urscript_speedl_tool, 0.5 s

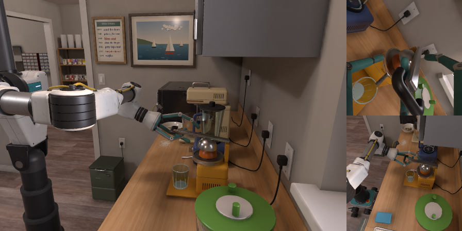R 68 343 852, 89 43 -14, 8 -45 -89, 92, tips 0 -61 199, 53 30 200, 31 -17 160. Camera 571, 0 27 96, 100 0 0

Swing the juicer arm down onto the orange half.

speedl(in_tool([-0.043, -0.024, 0.023, 0.02, -0.04, -0.01]), a=5)
rq_move(121)
set_thumb([0.000, 0.000, 0.000])
set_index([0.000, 0.000, 0.000])
set_middle([-0.005, -0.005, -0.013])
